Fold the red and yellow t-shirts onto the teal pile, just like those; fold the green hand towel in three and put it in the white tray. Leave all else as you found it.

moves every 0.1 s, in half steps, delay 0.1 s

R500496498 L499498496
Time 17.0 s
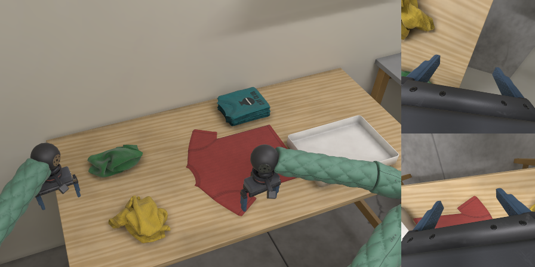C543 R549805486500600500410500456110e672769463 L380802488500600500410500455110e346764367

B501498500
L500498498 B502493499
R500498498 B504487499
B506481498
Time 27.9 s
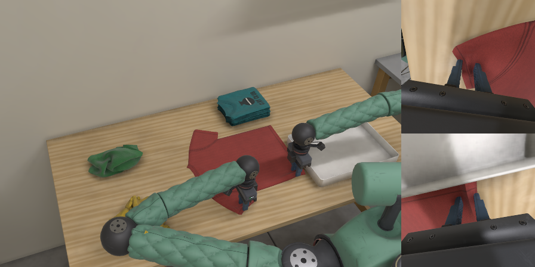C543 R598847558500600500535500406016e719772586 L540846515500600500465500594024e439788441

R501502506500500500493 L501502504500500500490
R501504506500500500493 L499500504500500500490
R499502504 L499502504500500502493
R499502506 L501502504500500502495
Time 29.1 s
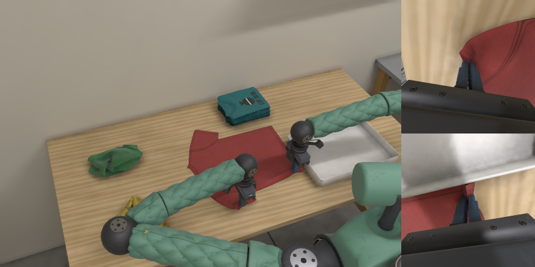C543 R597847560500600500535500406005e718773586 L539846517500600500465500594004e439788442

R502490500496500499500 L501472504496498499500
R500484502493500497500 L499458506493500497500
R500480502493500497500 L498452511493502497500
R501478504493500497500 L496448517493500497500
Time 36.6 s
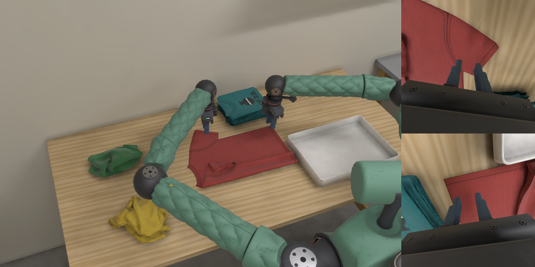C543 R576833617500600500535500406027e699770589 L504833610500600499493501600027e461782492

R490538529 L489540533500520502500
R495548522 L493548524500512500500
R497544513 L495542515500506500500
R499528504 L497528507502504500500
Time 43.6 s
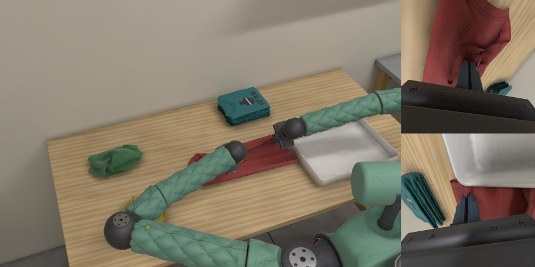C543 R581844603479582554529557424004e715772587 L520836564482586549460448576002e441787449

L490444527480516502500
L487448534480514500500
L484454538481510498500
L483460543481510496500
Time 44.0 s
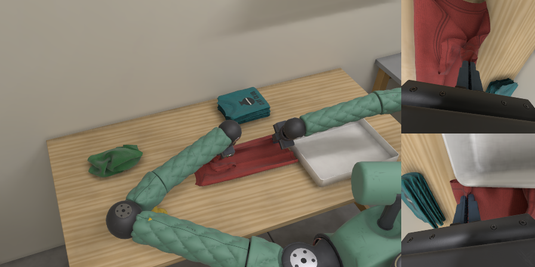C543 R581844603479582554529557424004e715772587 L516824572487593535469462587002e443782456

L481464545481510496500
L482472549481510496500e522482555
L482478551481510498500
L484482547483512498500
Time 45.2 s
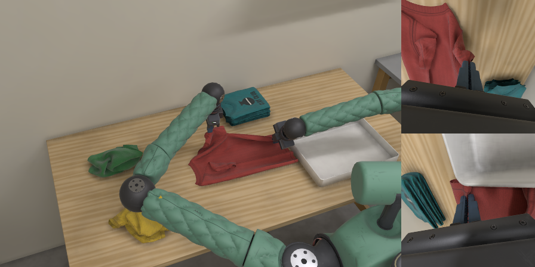C543 R581844603479582554529558424004e715772587 L509817590495599513482486597002e451777473

hold
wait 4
L498500511498504498500
L495506526493506497500
L491516545489510498500
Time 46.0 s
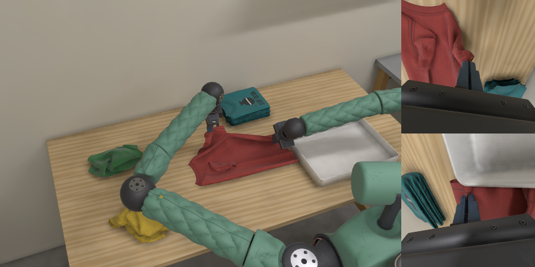C543 R581844603479582554529558424004e715772587 L508817593496599511484488598002e452777476

L490524556487514497500e535510566
L490530557485516497500e537514566
L489534554487516497500e539518567
L489542552493516497500
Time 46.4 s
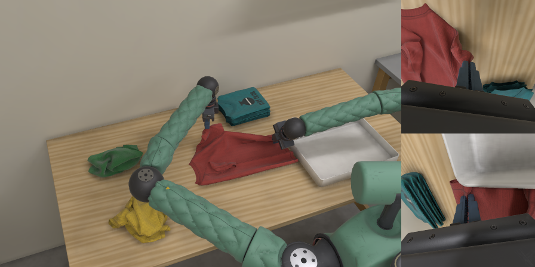C543 R581844603479582554529557424004e715772587 L506824605500600501495499600002e459779487

L489546545498516500500
L492546539500514502500
L494540530502512502500
L498532519502508500500
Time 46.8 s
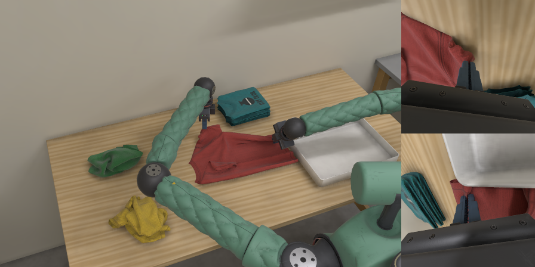C543 R581844603479582554529557424004e715772587 L504836615500600500506500600002e462784494

L497522513500506500500
L499510506
hold
hold
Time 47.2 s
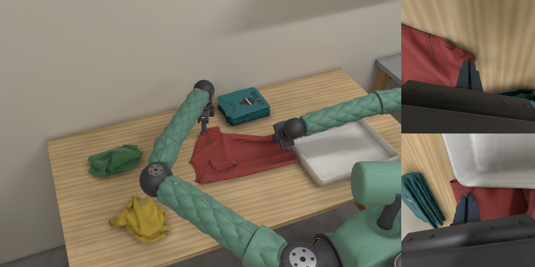C543 R581844603479582554529558424004e715772587 L503838616500600500508500600002e463786495

hold
hold
L513480495502496502500e508490510
L526460490502492502500
L532440479504488501500
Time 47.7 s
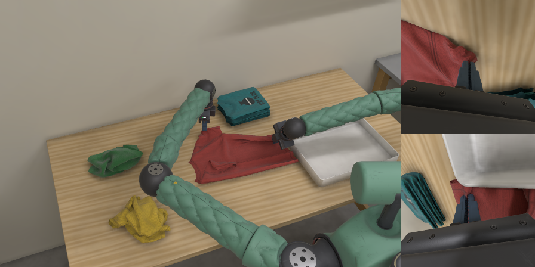C543 R581844603479582554529557424004e715772587 L506835615499600501505499600002e463783495

L532432466507486503500
L531432446513482503500
L533442427515480505500e471480453
L534458411519478504500e464488440
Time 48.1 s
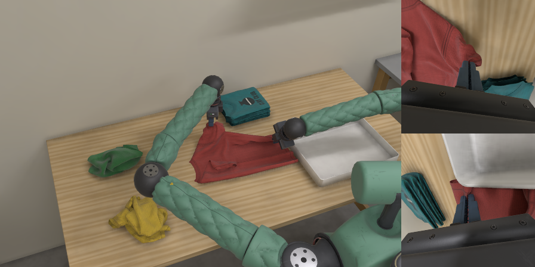C543 R581844603479582554529557424004e715772587 L512822605496599509492490599002e458778486

L535474400521476504500e460496429
L533500397523476503500e459510425
L529522399523478503500e464520430
L525540407523480501500e467528432
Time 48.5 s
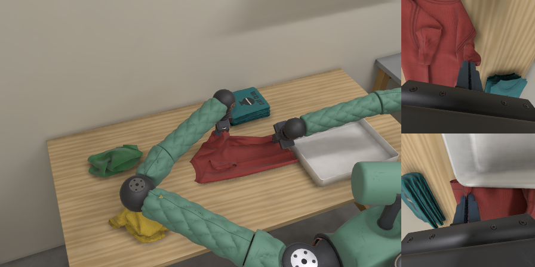C543 R581844603479582554529558424004e715772587 L519821584490596526476473593002e449778469

L519552418521482502500
L516562433519488504500
L514564444519494504500
L510556461517498504500
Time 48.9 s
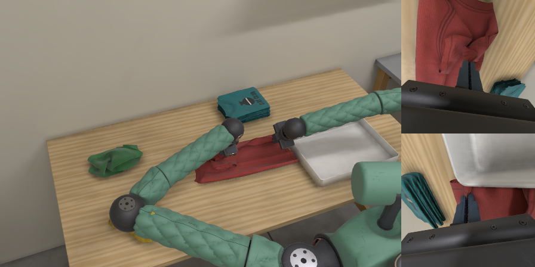C543 R581844603479582554529557424004e715772587 L522834569485591539468458585002e443785456

L507542474513500503500
L505530487507500503500
L503518495
L502508498
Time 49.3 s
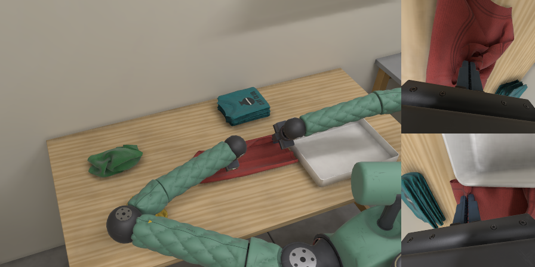C543 R581844603479582554529557424004e715772587 L523841565484588544469453582002e442789453

hold
hold
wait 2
R502494498498500500518 L504494499500500502522
R503492497495500497500 L503492497498500500500
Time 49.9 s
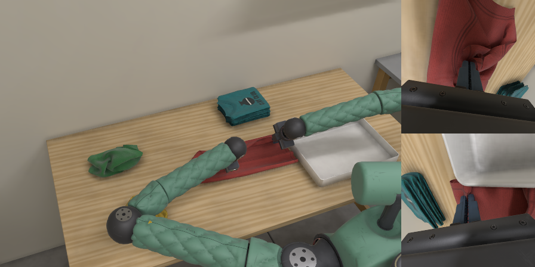C543 R581844603479582553529557423004e715772587 L522842565484588544469453582002e442789453

R505492495487502495500 L503494493493500497500
R504496491477502491500 L504494489487500495500
R507498484471500488500 L505496485478500493500e506488517
R510500479466500487500 L505498478471500490500
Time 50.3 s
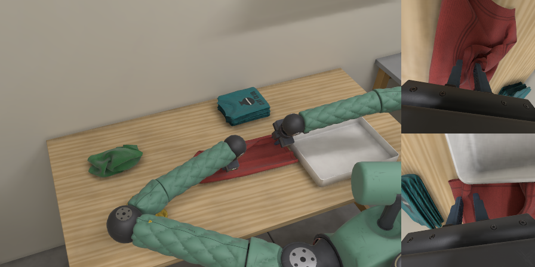C543 R582843601484589543531546417022e714771587 L523841564486591538468459586024e442788454

R512500473464500487500 L508500472469500488500
R512502471464500487500e487508505 L510498469469500488500
R512500469467500489500e487510505 L507494468471500488500
R514494468469500488500e489510505 L507490466473500490500
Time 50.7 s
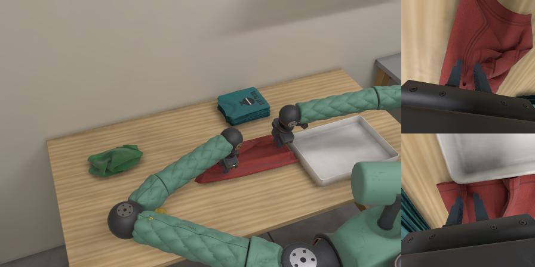C543 R584844596493598519534520408022e713771588 L524841558494598516466483592024e443786456

R512480471473500490500e484506503 L507476474478498493500
R511462475478500493500e486496501 L505456487480500494500
R512440479487500495500e498486498 L502438510
R510426481e499476496 L499432533
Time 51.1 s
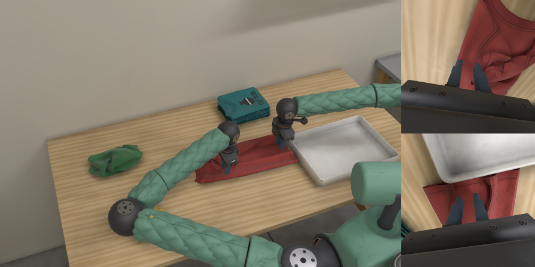C543 R586839590500600501535501406022e712769587 L524835554499600501465499594024e444783458

R508428482e501476496 L497438552
R507440484e499478496 L495454562
R508460488e500490498 L496472556
R504476491e496492499 L499484541
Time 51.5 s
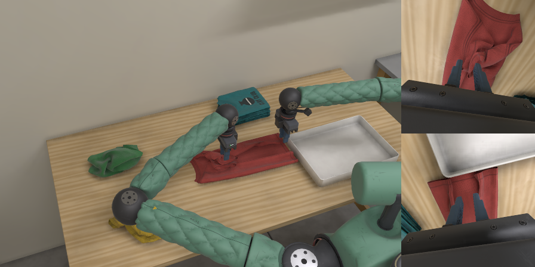C543 R587825587500600500535500406022e713763586 L523824565500600500465500594024e447778466

R503488495e494502501 L500492520
Re495506503 L501494506
hold
hold
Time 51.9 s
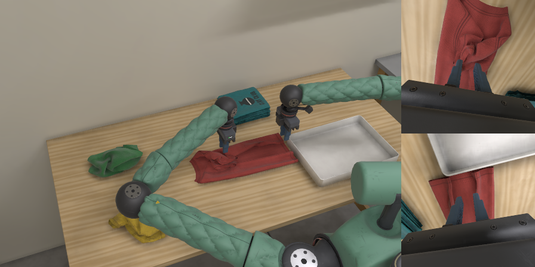C543 R587823586500600500535500406022e714763586 L523823569499600500465499594024e448778468

L496498501500506500512
L490498502500514500500
L482500502500522500500
L478500503500528500500
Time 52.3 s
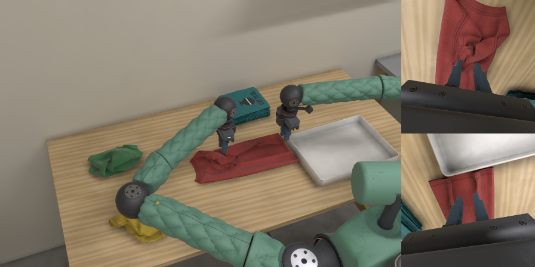C543 R587823586500600500535500406022e714763586 L521823570500600500471499596035e448779467

L477500505500530500500
L479502505500530500500
L481506506500532500500
L481508506500532500500
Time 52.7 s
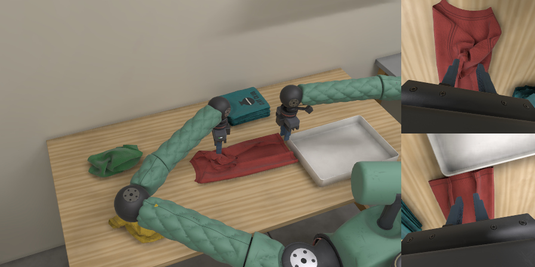C543 R587823586500600500535500406022e714763586 L516824571500600500493500600036e447781466

L481510506500530500500e501508504
L483512506500532500500e501506504
L487514507500532502500
L487516507500532502500
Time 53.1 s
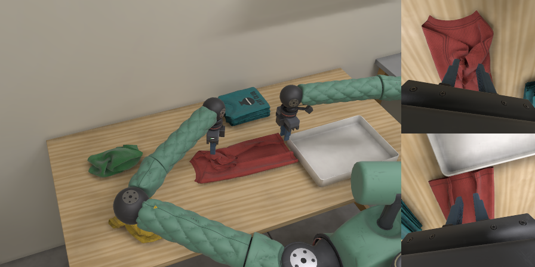C543 R587823586500600500535500406022e714763586 L512827573500600500517500599036e446782465

L488518509500530500500
L490518508500530500500
L492522510500532500500
L494526510500530500500
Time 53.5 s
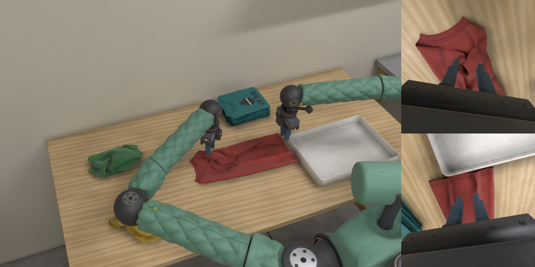C543 R587823586500600500535500406022e714763586 L509832575500600500539500592036e446785465

L496538509500524500500
L495548507500520500500e505520515
L497544505500514500500
L500530502
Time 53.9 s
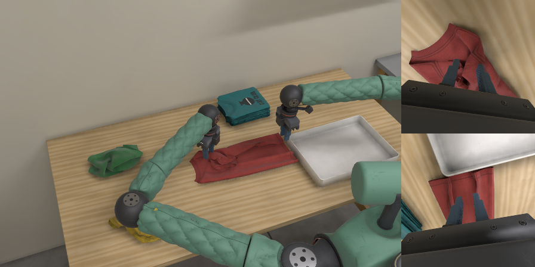C543 R587823586500600500535500406022e714763586 L507841577500600499554500584036e447788466

L502514500502504500500
hold
L502496500500500502500
hold
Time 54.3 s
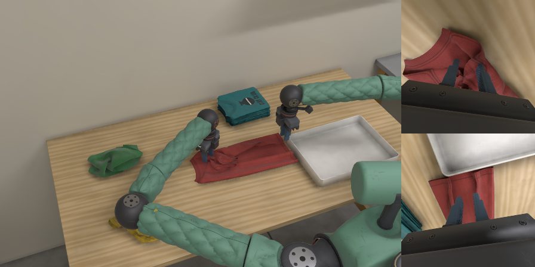C543 R587823586500600500535500406022e714763586 L507844577501600500556500583036e446789466

hold
L502496498500500500464
L501496496
L501496496
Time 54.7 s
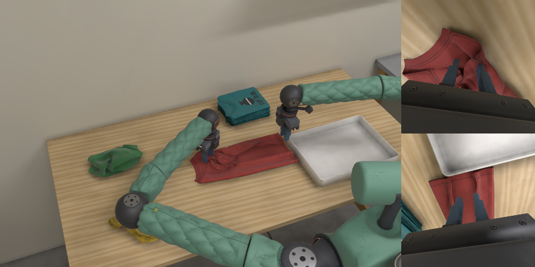C543 R587823586500600500535500406022e714763586 L507844577500600500556500583036e446789466

L499498496
L499498496
L499498496
L501496496
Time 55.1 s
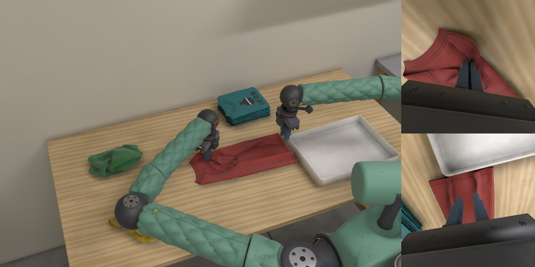C543 R587823586500600500535500406022e714763586 L507844576500600500556500583003e446789465

L501496496
hold
hold
hold
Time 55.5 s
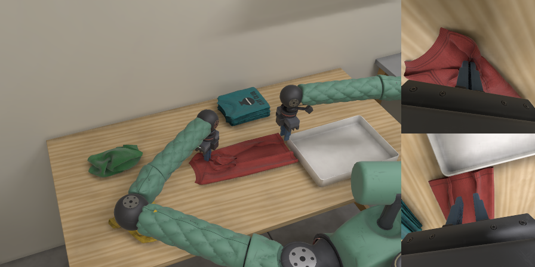C543 R587823586500600500535500406022e714763586 L506844576500600500556500583003e446789465

hold
L501492494500498500500
L498486490500494500500
L497482484500492500500
L497482478500490500500
L496486472500488500500
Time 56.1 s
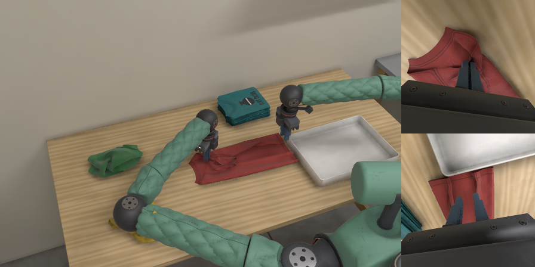C543 R587823586500600500535500406022e714763586 L505842573500600500551500586003e445788462

L496492472500486500500
L496500474500486500500
L501504477500488500500
L500504484500492500500
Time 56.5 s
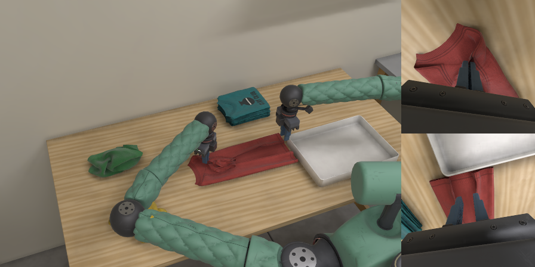C543 R587823586500600500535500406022e714763586 L504842568500600500544500590003e443789457

L501504487
hold
hold
hold
